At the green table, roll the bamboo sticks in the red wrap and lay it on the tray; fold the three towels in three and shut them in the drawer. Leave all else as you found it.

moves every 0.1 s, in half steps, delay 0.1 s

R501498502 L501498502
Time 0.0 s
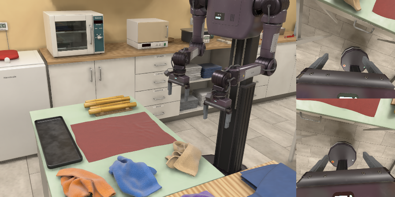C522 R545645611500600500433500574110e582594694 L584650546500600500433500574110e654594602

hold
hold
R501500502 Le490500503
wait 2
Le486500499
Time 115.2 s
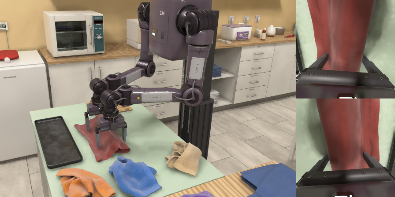C522 R445668563500600500411500455110e501609632 L464668525500600500589500545110e551609534

hold
hold
L501498501
hold
L499498501
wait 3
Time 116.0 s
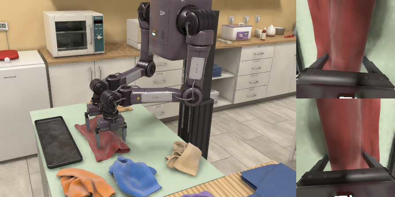C522 R445669563500600500411500455110e501609631 L463669524500600500589500545110e551609534

R503500500500500500497 L501498501500500500497
hold
hold
hold
L503500500499500501497
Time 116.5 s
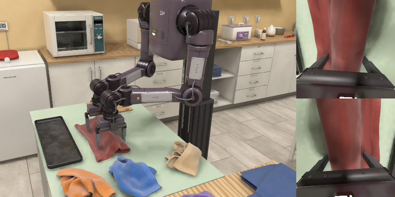C522 R445669562500600500411500455107e501609631 L463668525500600500589500545107e551609534

R501498501500500500497
L501498501500500500497
R501498501500500500497
L501498501500500500497
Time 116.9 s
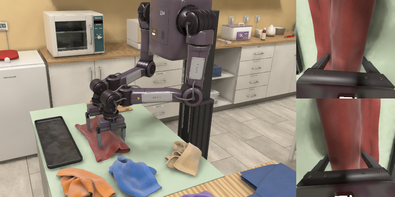C522 R445669562500600500411500455101e501609631 L464668525500600500589500545101e551609534

R500498500499500501497
L501500501500500500497
R501500501500500500497
L500498500500500500497
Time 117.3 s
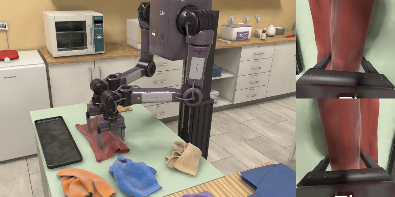C522 R445668562500600500411500455095e501609631 L464669525500600500589500545095e551609534

R501498501500500500497
R501498501 L503498500500500500497
R501500501500500500497
L501500501500500500497
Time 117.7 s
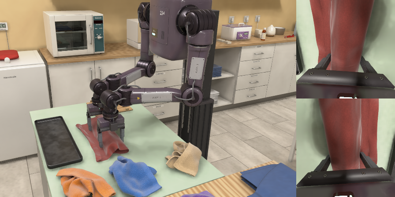C522 R445669563500600500411500455089e501609631 L464668524500600500589500545089e551609534

R501498501500500500497
L500498500500500500497
R500498500500500500497
hold
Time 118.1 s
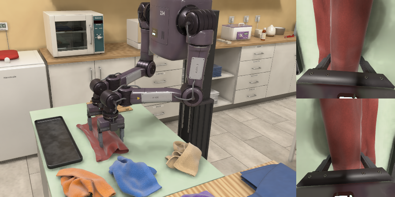C522 R445669563500600500411500455086e501609631 L464668524500600500589500545085e551609534

hold
hold
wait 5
R501496501 L501496501
R501492501 L501492501
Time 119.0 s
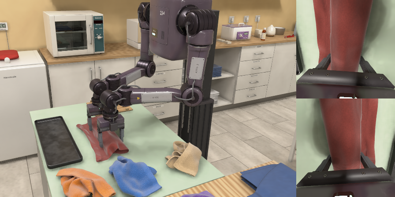C522 R445669562500600500411500455086e501609631 L463668524500600500589500545085e551609534

R501488501 L501488501
R501488501 L501488501
R503484500500500500497 L501484501499500501497
R503478500 L501480501
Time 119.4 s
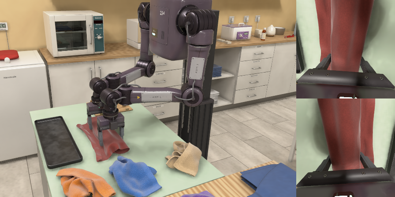C522 R445667563500600500411500455085e500609632 L464667525500600500589500545085e551609533

R501478501 L501478501500500500500
R501478501500500500497 L501476501500500500497
R500476500 L500476500
R501476501500500500497 L503478500500500500497
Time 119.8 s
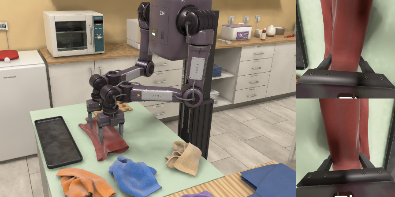C522 R445662562500600500411500455080e499609633 L463662525500600500589500545080e551609530

R501478501 L503478500
R501480501500500500497 L501480501500500500497
R500488500 L501488501
R503496500500500500497 L501496501500500500497
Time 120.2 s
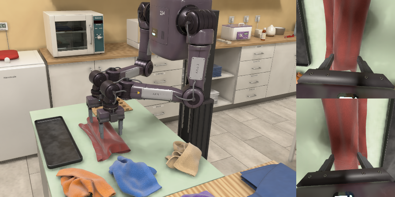C522 R445658563500600500410500455074e497609634 L464658524500600500589500545074e551609528

R503498500
R501498501500500500497 L501498501500500500497
hold
R501498501500500500497 L501498501500500500497
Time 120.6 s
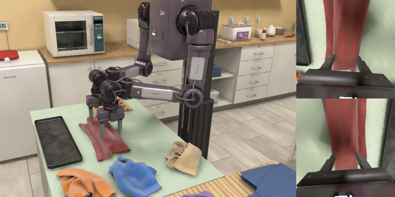C522 R445657562500600500410500455068e497609634 L464657525500600500589500545068e551609528

hold
R501498501500500500497 L501500501500500500497
R501500501
R501500501500500500497 L501498501500500500497
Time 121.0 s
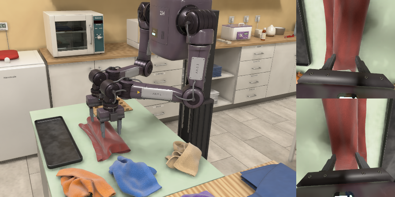C522 R445657562500600500410500455062e497609634 L464657525500600500589500545062e551609528

hold
R503498500500500500497 L503498500500500500497
hold
R501498501499500501497 L501500501499500501497
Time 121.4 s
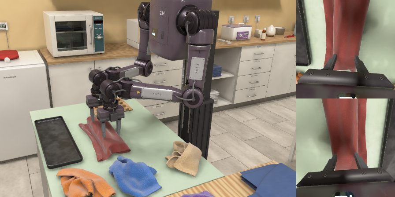C522 R445657562501600500410501455056e497609634 L464657525500600500589500545056e551609528

hold
R501500501500500500497 L501498501500500500497
hold
R500498500500500500497 L500498500500500500497
